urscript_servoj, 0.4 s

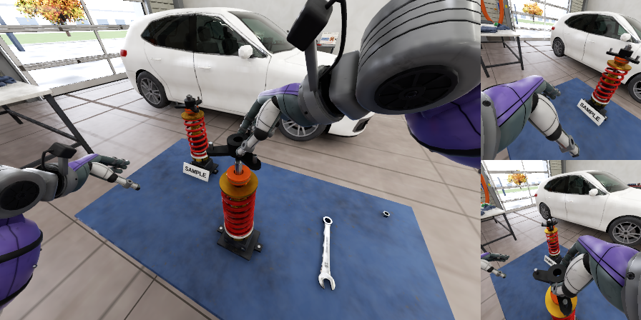R joints 120 38 -67 128 72 -69 93, 432 59 1101, -13 59 -80, 98 21 0, 22, tips 14 21 124, 15 71 125, 6 45 63, -10 43 56. L joints 19 35 36 138 39 -86 69, 437 373 951, 50 -40 -77, -62 -78 1, 96, tips 15 12 123, 21 -105 124, 4 -106 126, -12 -107 122. Torso joints 378. Base. Camera 186 16 1267, 75 14 -65, 18 -98 0
servoj([2.0980, 0.6588, -1.1697, 2.2256, 1.2491, -1.2099, 1.6283]) # right
rq_move(196) # right
set_thumb([0.014, 0.021, 0.124]) # right
set_index([0.015, 0.071, 0.125]) # right
set_middle([0.006, 0.045, 0.063]) # right
set_ring([-0.010, 0.043, 0.056]) # right
servoj([0.3373, 0.6189, 0.6297, 2.4153, 0.6858, -1.5019, 1.1989]) # left
rq_move(0) # left
set_thumb([0.015, 0.012, 0.123]) # left
set_index([0.021, -0.105, 0.124]) # left
set_middle([0.004, -0.106, 0.126]) # left
set_ring([-0.012, -0.107, 0.122]) # left
set_torso([0.378])
set_base([0.000, 0.000, 0.0000])

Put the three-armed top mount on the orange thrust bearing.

servoj([2.0443, 0.6705, -1.2097, 2.2580, 1.1702, -1.1772, 1.6479]) # right
rq_move(237) # right
set_thumb([0.017, 0.042, 0.119]) # right
set_index([0.018, 0.051, 0.119]) # right
set_middle([0.006, 0.044, 0.063]) # right
servoj([0.3372, 0.6188, 0.6309, 2.4158, 0.6871, -1.5024, 1.1989]) # left
set_thumb([0.015, 0.013, 0.123]) # left
set_index([0.022, -0.106, 0.124]) # left
set_middle([0.004, -0.107, 0.126]) # left
set_base([0.000, 0.000, -0.0001])
